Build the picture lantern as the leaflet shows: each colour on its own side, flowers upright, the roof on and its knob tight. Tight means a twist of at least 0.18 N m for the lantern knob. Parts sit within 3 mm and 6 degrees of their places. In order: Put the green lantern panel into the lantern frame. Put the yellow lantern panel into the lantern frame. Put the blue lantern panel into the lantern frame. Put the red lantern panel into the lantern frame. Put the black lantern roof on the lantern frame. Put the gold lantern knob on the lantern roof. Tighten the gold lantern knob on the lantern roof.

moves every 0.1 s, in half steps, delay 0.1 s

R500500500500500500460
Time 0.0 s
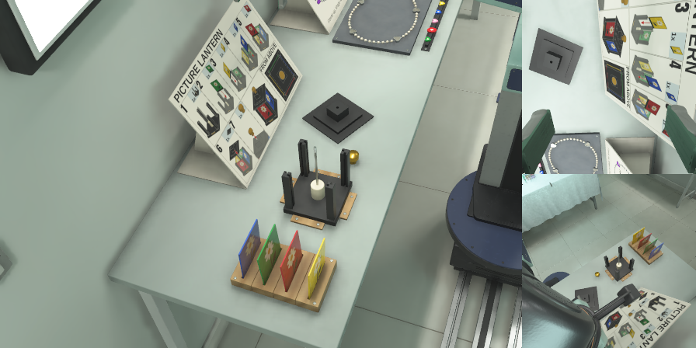C549 R475707555500600500408500539096e498660556

R500504486500500500460
R499512464500500500460
R498524432
R497532406500500500460
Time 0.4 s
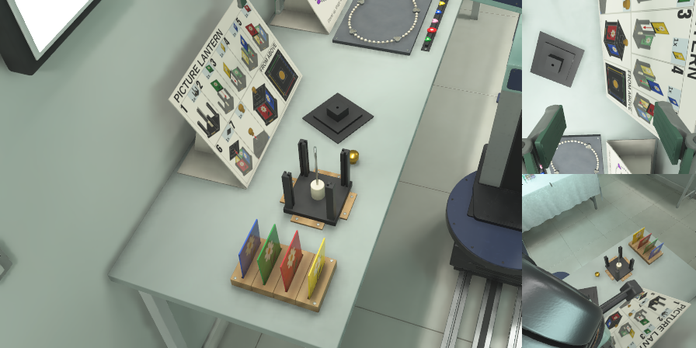C549 R475708551500600500408500539068e498661553

R498538388500500500474
R498540380
R498542378
R498542378
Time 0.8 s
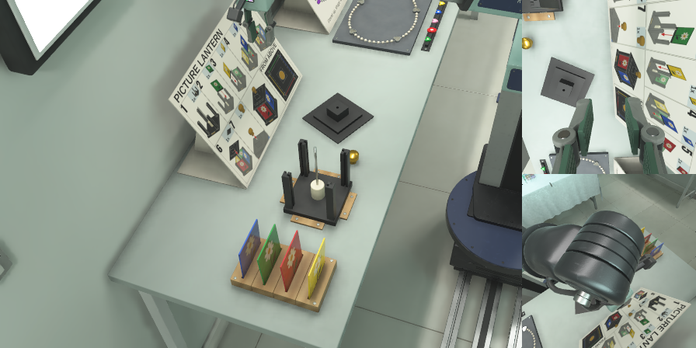C549 R474715531500600500408500539030e497666537

R498540380
R498540380
R498542380
R498540378
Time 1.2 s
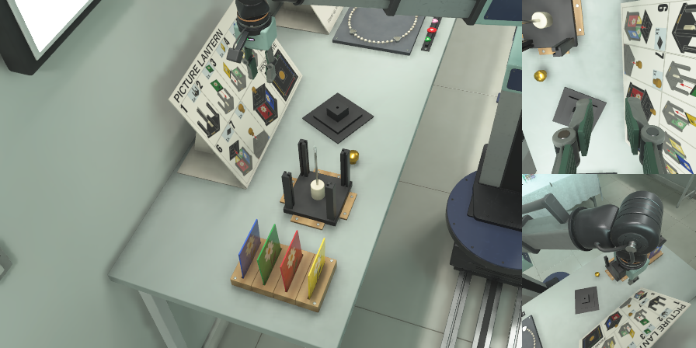C549 R474723510500600501408500539030e497673518

R498540378
R498540378
R498542380
R498542380
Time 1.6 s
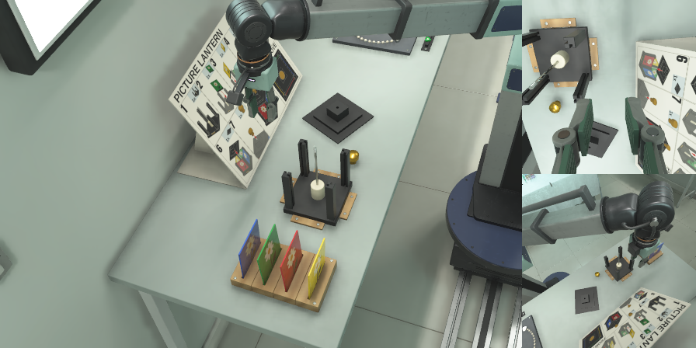C549 R473730488500600501408500539030e496679499

R498544380
R498544380
R498546382
R498548382
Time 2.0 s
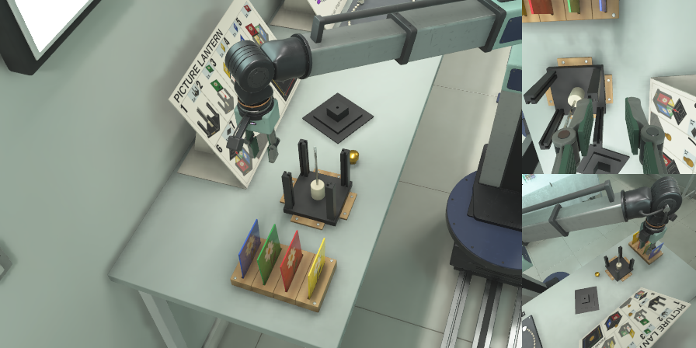C549 R473738466500600500408500539030e495686479

R498550384
R498556384
R498558394
R497562406
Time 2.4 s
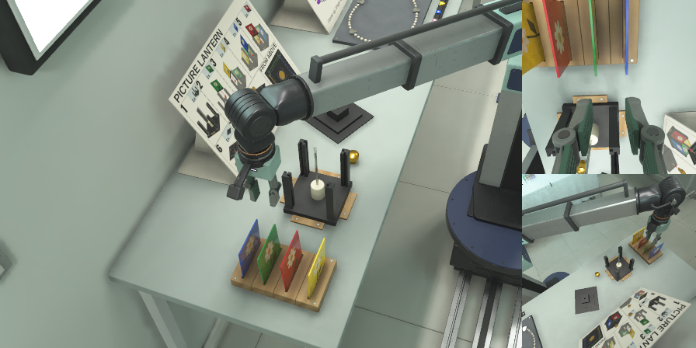C549 R472747445500600500408500539030e493694460

R498556432
R499546460
R501530484
hold
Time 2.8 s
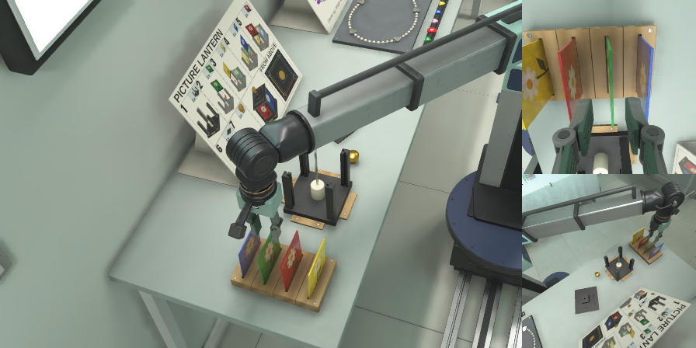C549 R472757434500600500408500539030e493703448

hold
hold
R500502500
R500516500
R500532500
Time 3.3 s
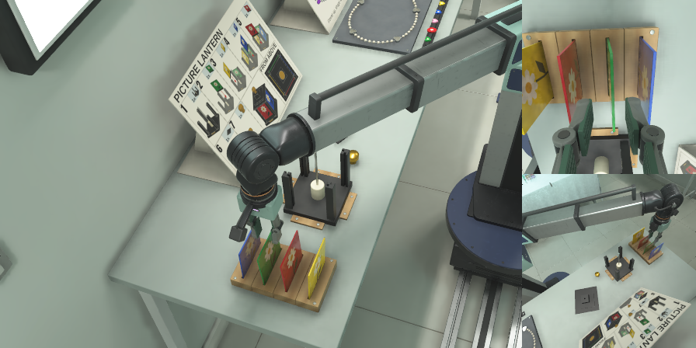C549 R472758434500600500408500539030e493704448

R500548500
R500554500500500500488
R500546500
R500532500
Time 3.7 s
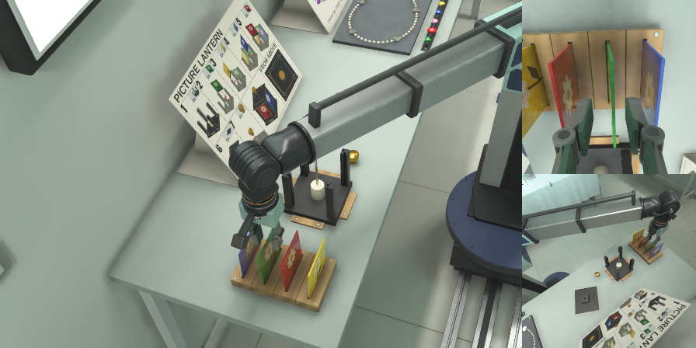C549 R472765434500600500408500539030e493711448

R500516500
hold
hold
R500500500500500500482
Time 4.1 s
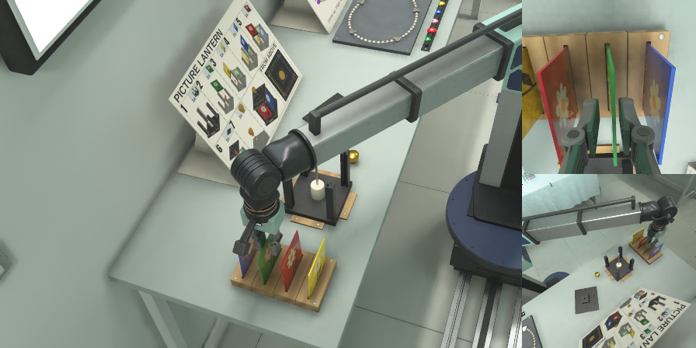C549 R472769434500600500408500539018e493714448

hold
hold
hold
hold
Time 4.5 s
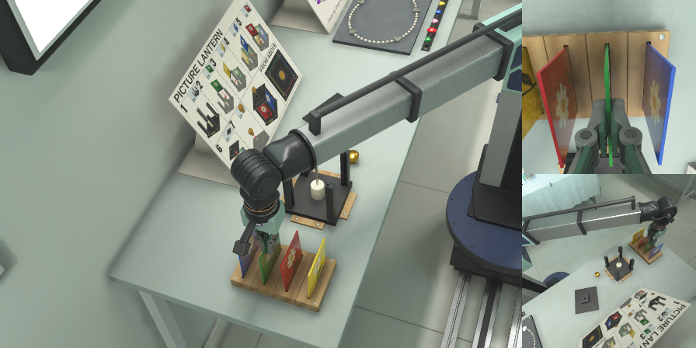C549 R472769434500600500408500539002e493714448

hold
R500478500
R500454500
R502424504
R504406510
R507396526
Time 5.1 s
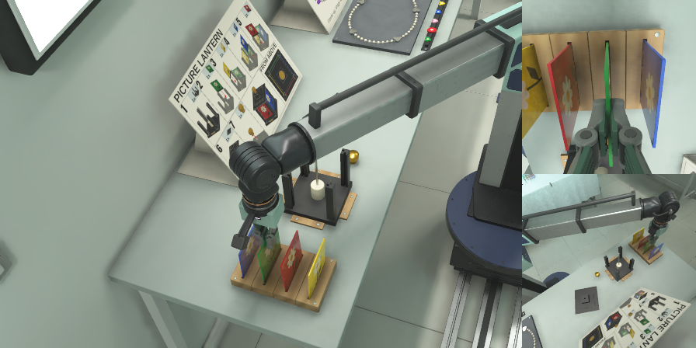C549 R472763434500600500408500539002e493708448

R512394544
R520404569
R525418587
R529434601
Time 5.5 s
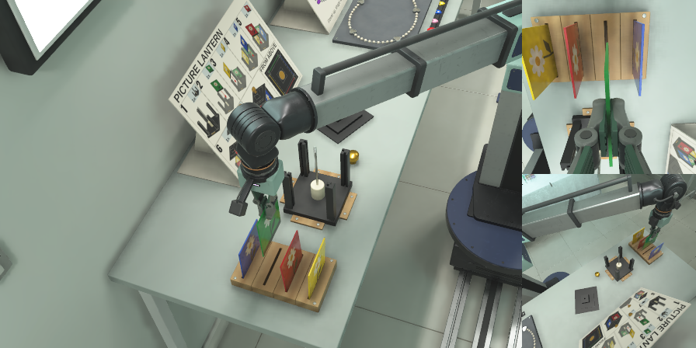C549 R474744441500600500408500539002e495692454

R530446607
R530458613
R532466615
R534476619
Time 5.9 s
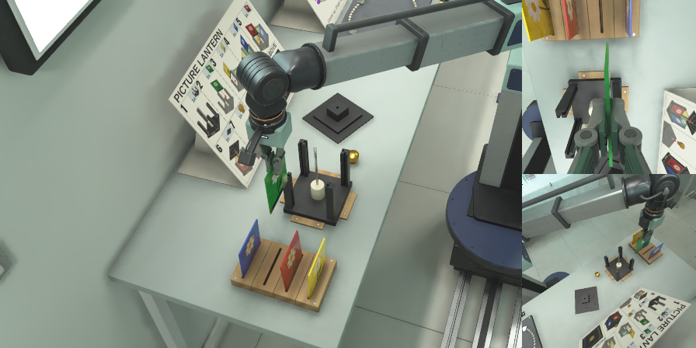C549 R480733459500600500408500539002e501683471

R534484617
R530502603
R523520585
R514532553
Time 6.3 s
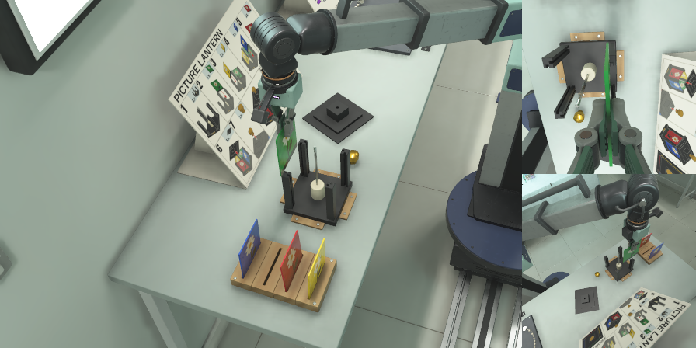C549 R486730480500600500408500539002e507681490

R507530526
R502520506
hold
hold
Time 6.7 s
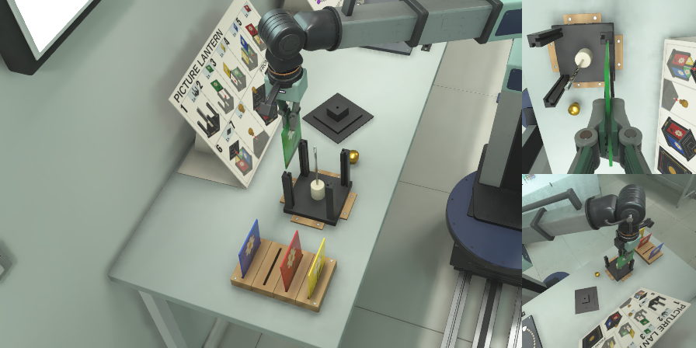C549 R488735487500600500408500539002e510685496

hold
R500504500
R500510500
R500516500
R500518500
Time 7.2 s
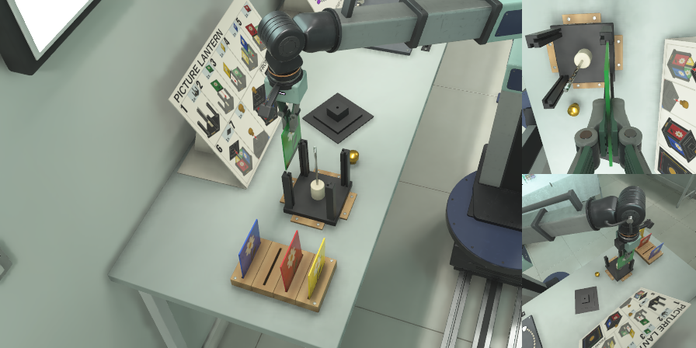C549 R487736487500600500408500539002e510686496

R500522500
R500532500
R500550500
R500568500
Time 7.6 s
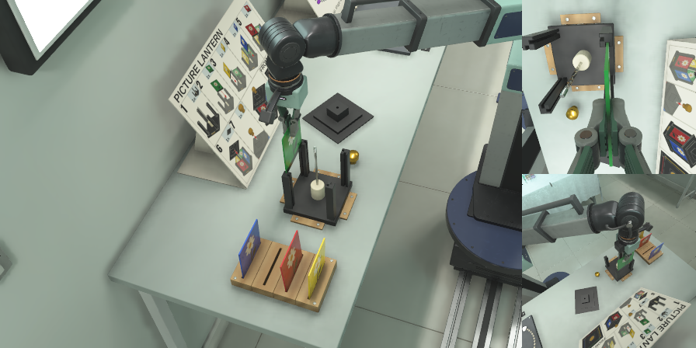C549 R487740487500600500408500539002e510689496

R500580500
R500586500
R500582500
R500572500
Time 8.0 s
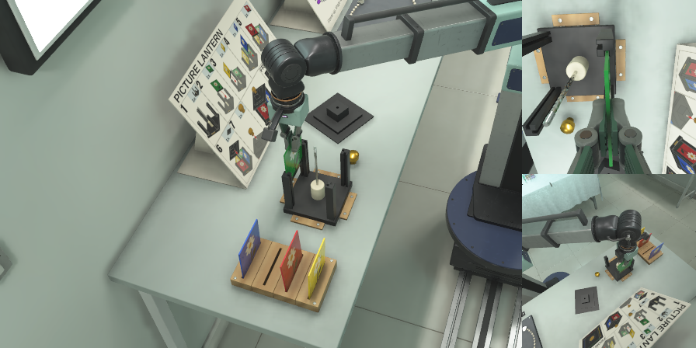C549 R487754487500600500408500539002e510701497

R500556500
R500540500
R500524500
R500514500
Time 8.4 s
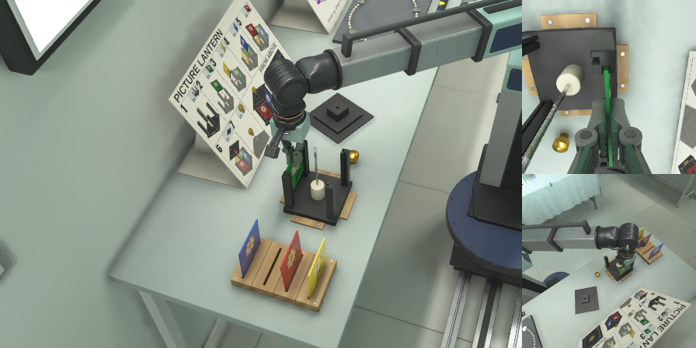C549 R487765487500600500408500539002e510711497

hold
hold
hold
R500500500500500500514
hold
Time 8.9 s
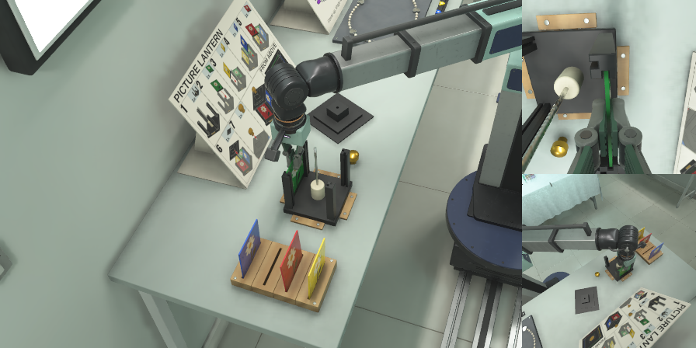C549 R487767487500600500408500539002e510712497

hold
hold
R500486500
R500462500
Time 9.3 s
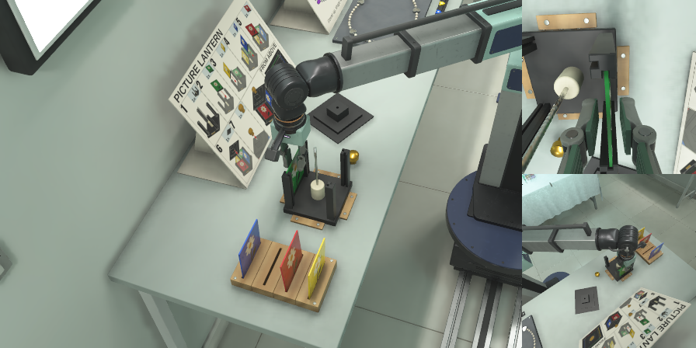C549 R487767487500600500408500539020e510712497

R498432488500500500510
R495412466
R488418432
R481444399
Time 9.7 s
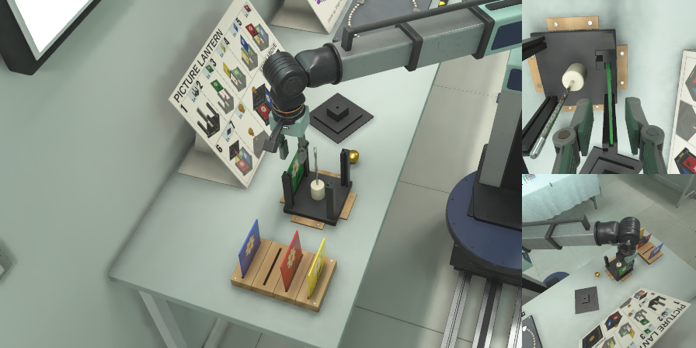C549 R487757485500600500408500539030e510704495

R480474377
R485496367
R497506366
R513510366
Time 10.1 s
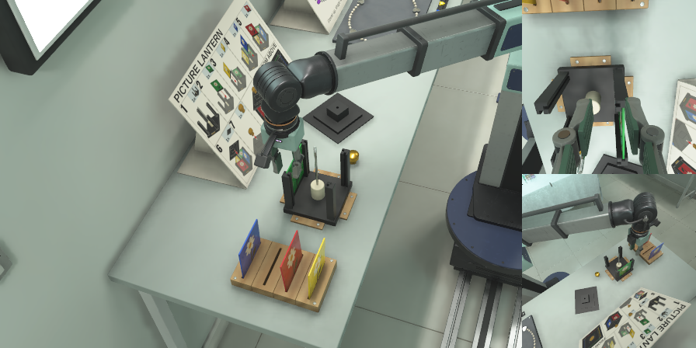C549 R484749465500600500408500539030e506697477

R529510369
R542510371
R548514380
R548522390
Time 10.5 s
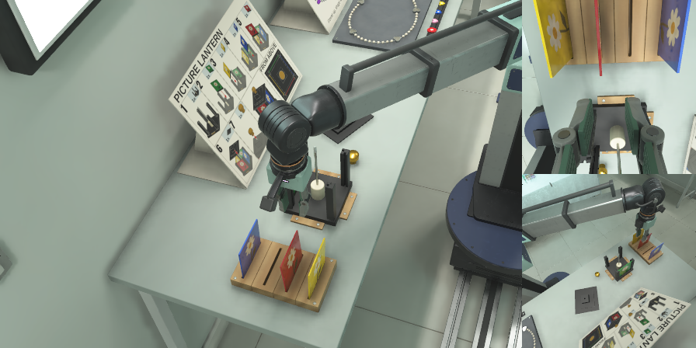C549 R488751441500600501408500539030e508698455

R539530413
R524534447
R511528476
R504516492
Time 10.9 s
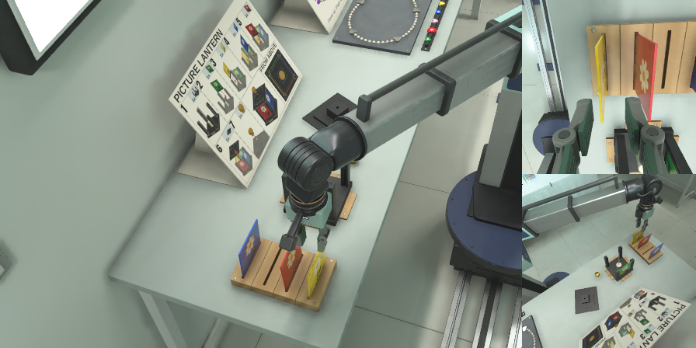C549 R495756425500600501408500539030e514703440

hold
hold
hold
R500514500
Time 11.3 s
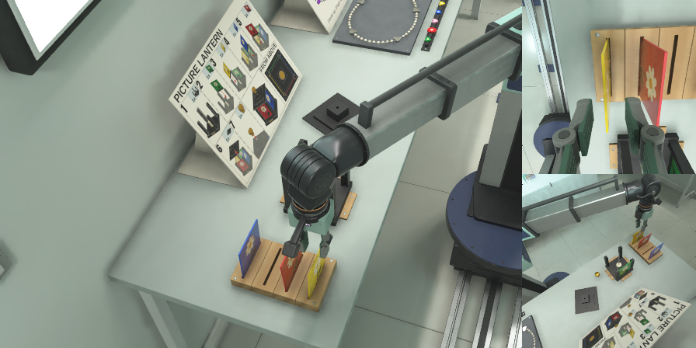C549 R495758424500600500408500539030e514704440

R500532500
R500550500
R500556500500500500488
R500546500
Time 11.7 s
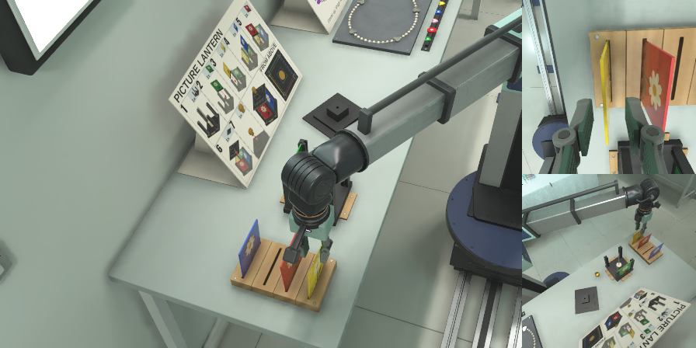C549 R495764424500600500408500539030e514708440

R500530500
R500516500
hold
hold
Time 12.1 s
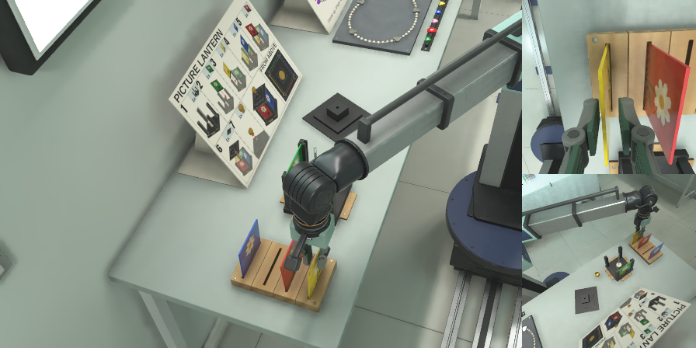C549 R495769424500600500408500539018e514714440

R500500500500500500482
hold
hold
hold
